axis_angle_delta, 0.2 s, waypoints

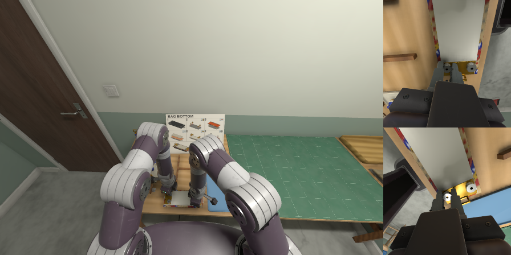R 301 -17 43, -1 0 -100, 96 -27 -1, 18. L 354 138 44, 0 0 -100, -96 27 1, 19. Base. Camera 25 3 880, 72 2 -69, 3 -100 0

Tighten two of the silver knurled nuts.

right position: 0.0 0.0 0.0; rotation: 0.24 -0.04 0.97 0.4; gripper: 1.0
left position: 0.0 0.0 0.0; rotation: 0.01 0.03 1.00 0.1; gripper: 1.0
base: 0.0 0.0 0.0
